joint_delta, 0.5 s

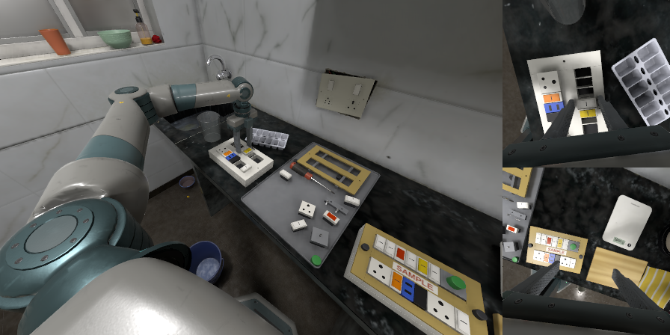R joints 107 70 -80 123 -70 108 -123, 440 -382 1090, 0 0 -100, 0 -100 0, 128. L joints 88 58 -88 94 -91 90 -66, 621 413 902, 0 0 -100, 98 -20 0, 57. Torso joints 660. Base. Camera 123 45 1388, 59 39 -71, 55 -84 0

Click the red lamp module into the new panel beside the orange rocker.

R497501499502497497500500 L521448509606516525870500 T502 B500500500
